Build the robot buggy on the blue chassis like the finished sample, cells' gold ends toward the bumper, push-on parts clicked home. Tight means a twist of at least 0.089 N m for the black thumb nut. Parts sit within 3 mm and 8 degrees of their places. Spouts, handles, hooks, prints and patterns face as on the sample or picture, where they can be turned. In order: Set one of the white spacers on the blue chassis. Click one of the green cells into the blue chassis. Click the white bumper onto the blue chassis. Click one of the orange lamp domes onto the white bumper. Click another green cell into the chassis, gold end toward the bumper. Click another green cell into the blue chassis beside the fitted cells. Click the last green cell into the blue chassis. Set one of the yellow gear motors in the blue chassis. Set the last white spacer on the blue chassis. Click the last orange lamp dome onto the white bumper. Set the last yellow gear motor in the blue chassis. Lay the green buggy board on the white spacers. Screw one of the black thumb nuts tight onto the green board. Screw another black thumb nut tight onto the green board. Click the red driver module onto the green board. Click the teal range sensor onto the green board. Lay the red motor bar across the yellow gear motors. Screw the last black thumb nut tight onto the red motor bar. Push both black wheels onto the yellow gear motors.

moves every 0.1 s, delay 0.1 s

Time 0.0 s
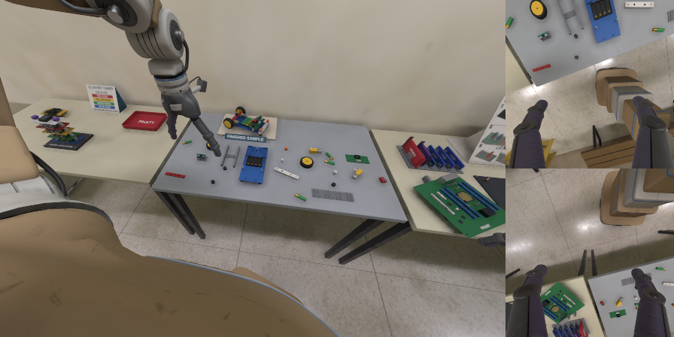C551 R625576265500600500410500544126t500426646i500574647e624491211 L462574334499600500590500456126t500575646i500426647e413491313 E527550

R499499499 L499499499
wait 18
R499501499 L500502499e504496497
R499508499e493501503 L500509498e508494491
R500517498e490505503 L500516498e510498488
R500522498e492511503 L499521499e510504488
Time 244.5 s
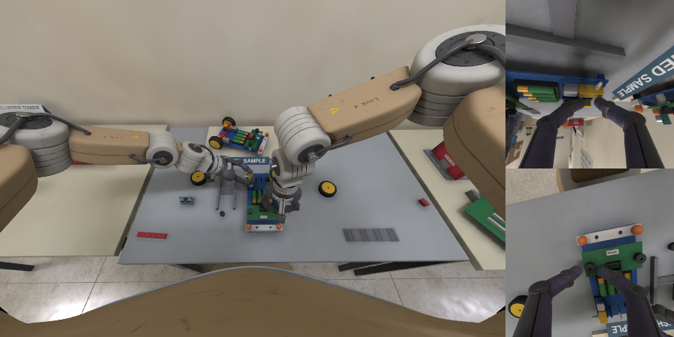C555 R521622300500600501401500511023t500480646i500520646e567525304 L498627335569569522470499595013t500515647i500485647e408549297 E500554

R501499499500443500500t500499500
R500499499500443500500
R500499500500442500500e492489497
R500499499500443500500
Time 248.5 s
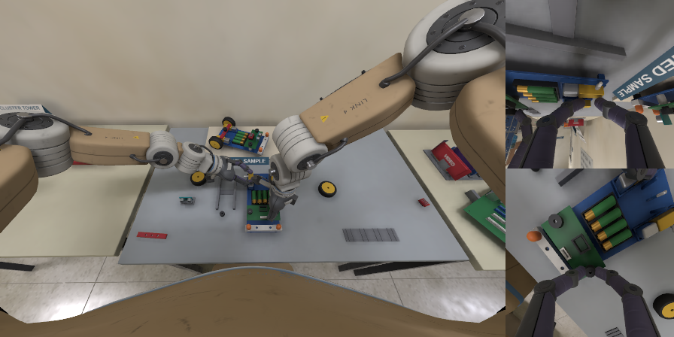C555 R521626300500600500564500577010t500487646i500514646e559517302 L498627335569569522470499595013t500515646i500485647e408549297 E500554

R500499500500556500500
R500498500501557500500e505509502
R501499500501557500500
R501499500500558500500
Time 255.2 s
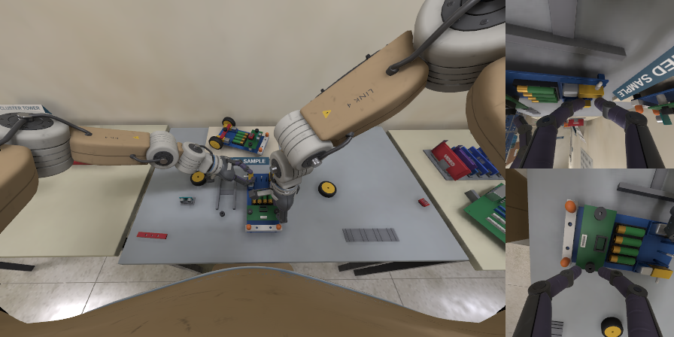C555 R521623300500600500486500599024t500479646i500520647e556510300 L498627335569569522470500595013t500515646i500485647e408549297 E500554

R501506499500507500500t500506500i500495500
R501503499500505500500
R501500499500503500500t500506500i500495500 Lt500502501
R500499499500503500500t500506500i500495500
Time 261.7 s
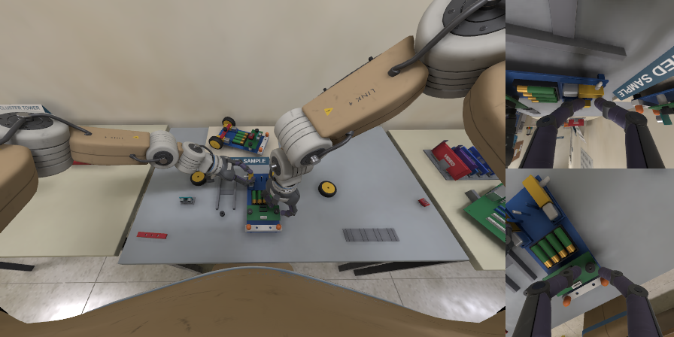C555 R521622301500600499583500444025t500479646i500521647e559512301 L498627335569569522470500595013t500515646i500485647e408549297 E500554

hold
R501503499501503500500
R500506499501506500500
R500506499501507500500
R501505499500506500500t500504500i500495500
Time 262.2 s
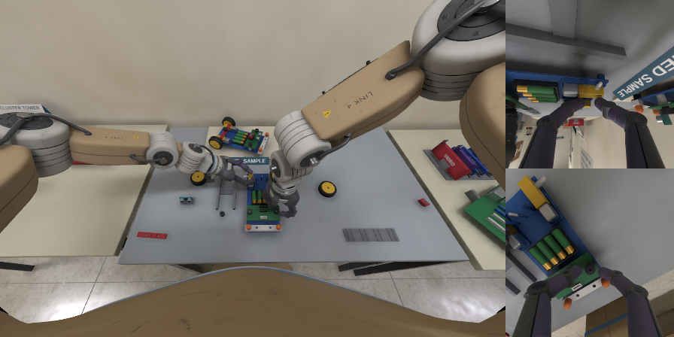C555 R521624301500600500580500440025t500479646i500521647e559514301 L498627335569569522470500595013t500515646i500485647e408549297 E500554

R501503499500504500500 Lt500503502
R500500499500503500500t500504500i500495500
R500499499500503500500t500504500i500495500
R500499499500503500500t500504500i500498500 Lt500503501
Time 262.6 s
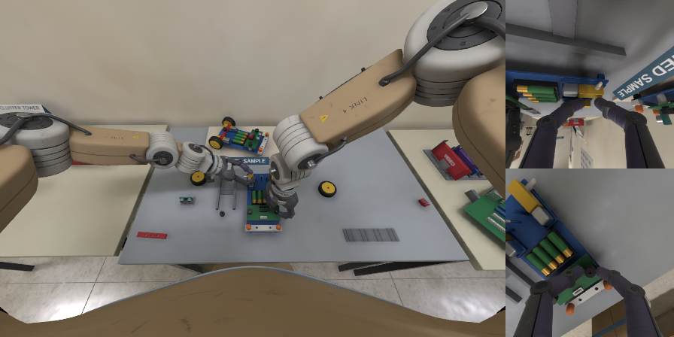C555 R521626301500600500575500434017t500483646i500517647e558516302 L498627335569569522470500595013t500515646i500485647e408549297 E500554

R500500499500503500500t500504501i500500499
R500500499500507500500t500504498i500491496
R501499499501522500500t500515492i500473487
R501499499501537500500t500526485i500459475
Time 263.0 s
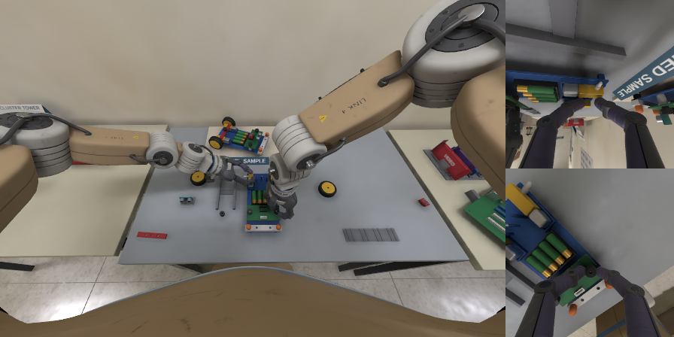C555 R520626301500600500571500429013t500486646i500516646e558516302 L498627335569569522470500595013t500515646i500485647e408549297 E500554

R501499499500538501500t500529483i500457471
R501499500500531501500
R501499500500529500500
R501499499500499500500t500528483 L500499499500500500500
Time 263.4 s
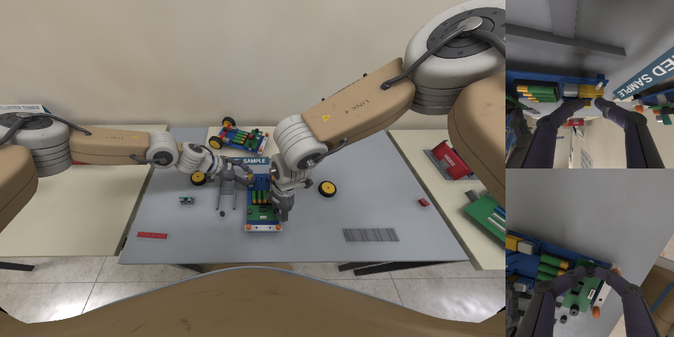C555 R521626301500600500526500404009t500487645i500513645e561520303 L498627335569569522470500595013t500515646i500485647e408549297 E500554

hold
hold
Lt500502500
Lt500501500
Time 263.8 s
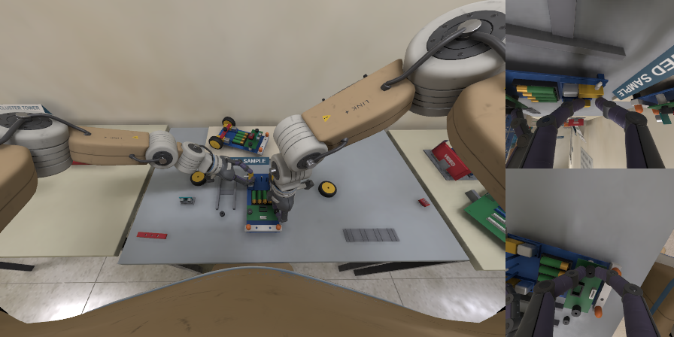C555 R521626300500600500527500404009t500488645i500513645e562520303 L498627335569569522470499595014t500516647i500485647e408549297 E500554

Rt500526485i500461476 L501499499
Rt500512495i500481492
Rt500499500i500500501
Rt500497500i500502500
Rt500496500i500504500 Lt500500499
R500499499i500503499
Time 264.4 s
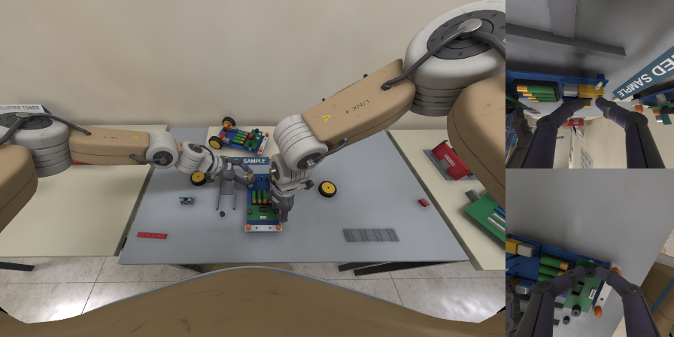C555 R521626300500600500527500404014t500485645i500515646e562520303 L498627335569569522470500595015t500517646i500485647e408549297 E500554

Lt500499500
Rt500499500
Rt500498501i500502501
Rt500498501 Lt500499500
R501498499t500498501i500502501 Lt500501500i500498500
R501497499t500498500 Lt500502500
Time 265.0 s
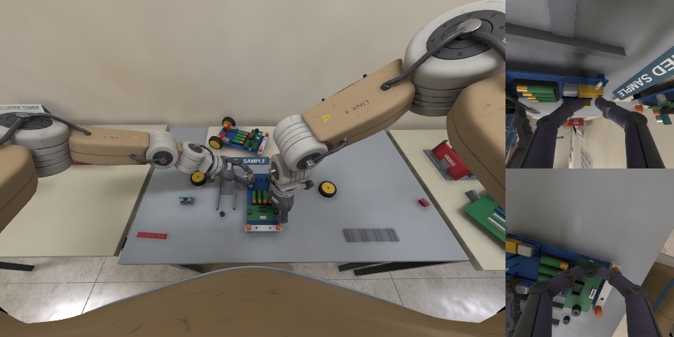C555 R521626300500600500527500404022t500481646i500519646e562520303 L498627335569569522470500595014t500516646i500485647e408549297 E500554

R501496499 L500497499i500498500
R502491499 L499491499t500502500
R504485499t500498500i500503500 L498484499t500502500i500498500
R517483500500501500500t500497500 L487479498500500503500t500513500i500486500
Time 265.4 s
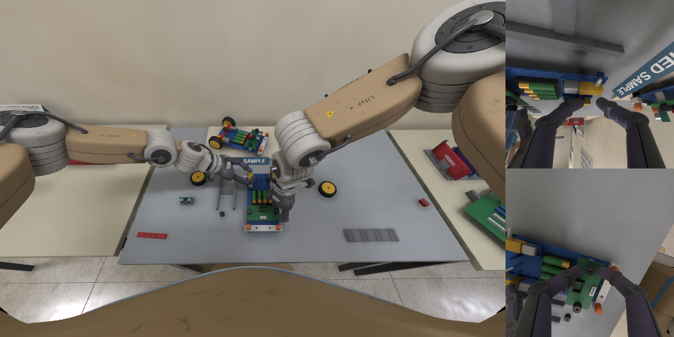C555 R521623300500600500527500404024t500479646i500520647e562518303 L498625335569569522470500595018t500518646i500483647e408548297 E500554

R533485502500503500500t500498500 L473477497498500506500t500517500i500482500
R544491503500507500500e541489498 L463479496496500511500
R550497503500512500500e545494496 L457483496495500517500
R552501504500516500500e550502494 L454487496494501520500
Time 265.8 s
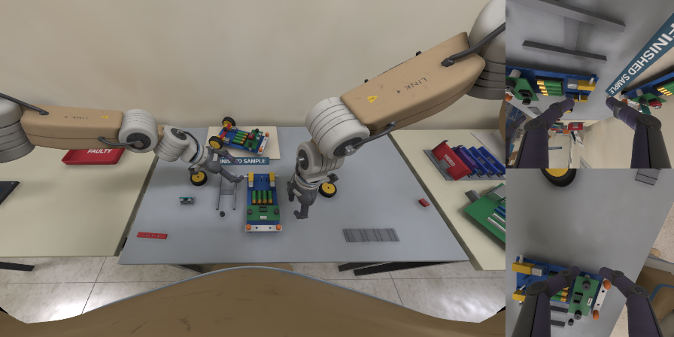C555 R536618302499600501519501402029t500477646i500522647e575513302 L485617333560578520469499595050t500534646i500467647e401538295 E500554

R552503503499518500500e553512491 L454490497494501520500
R552503503499520500500e557518486 L453489497493500520500
R553502504500520499500e555515481 L452489496493500521500
R552502503500520499500e550516477 L453490496494500521500
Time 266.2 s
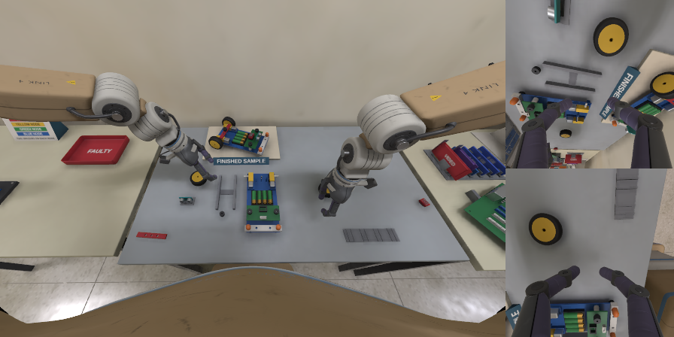C555 R562620305499600500487500401029t500477646i500522647e605518295 L461611331532594510470500595053t500535646i500465647e399520294 E500554

R551502503500520499500e546514474 L453490496494500521500
R552503504500520499500e540511472 L454490496494500519500
R552503505501520499500e536512470 L456490496494500517500
R552503504500520499500 L464492497496500512500e504495500
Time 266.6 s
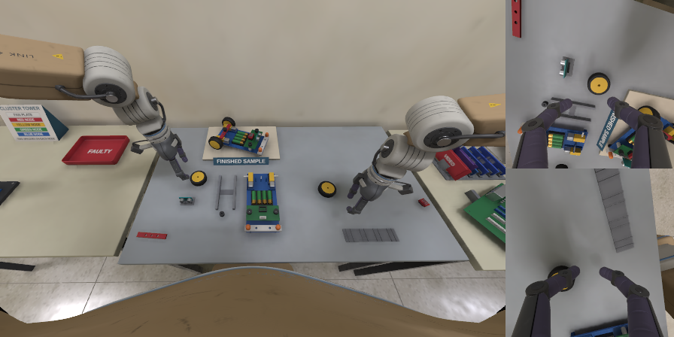C555 R582622307499600500461500408029t500477646i500522647e620523286 L443609330508600503470500595053t500535646i500465647e402514294 E500554

R552503504500520499500 L475495498498500507500e498501499
R552502504500520499500 L485497498
R551501503500520499500
R550502504501520499500
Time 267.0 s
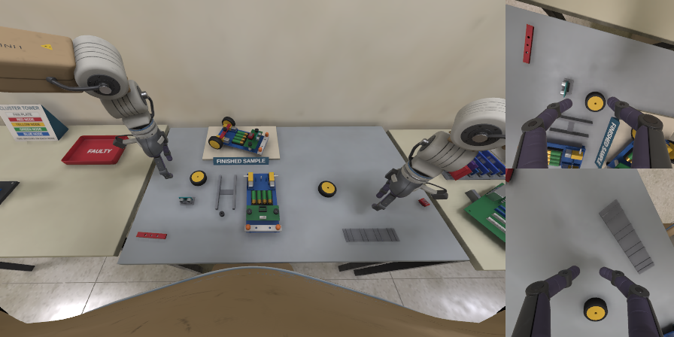C555 R605623309499600499435499424029t500477646i500522647e632526273 L433607329500600500469500595053t500535646i500465647e401512293 E500554

R551502504501520500500
R550502504501519499500
R551502504500520499500
R551502504500518499500
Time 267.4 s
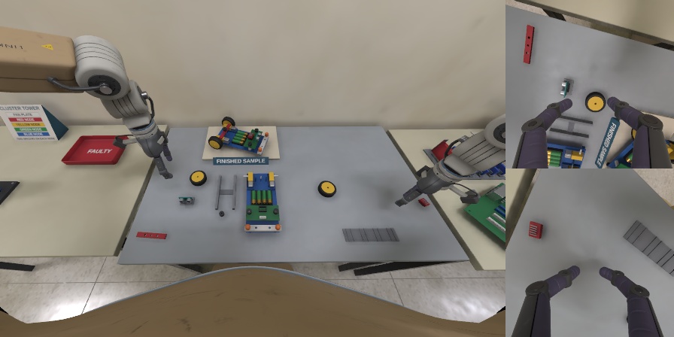C555 R627625311499600500415499447029t500477646i500522647e637529265 L433607329499600500470500595053t500535646i500465647e401512293 E500554

R550502505500516499500
R544503504500511499500
R535504503501506499500
R523507502501503499500e494513511
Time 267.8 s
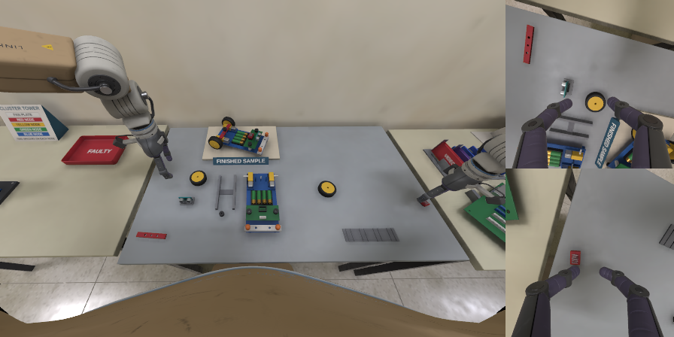C555 R648627313499600500406499466029t500477646i500522647e636531266 L433607329499600500470500595053t500535646i500465647e401512293 E500554

R514510501e493513511
R506507499
hold
hold
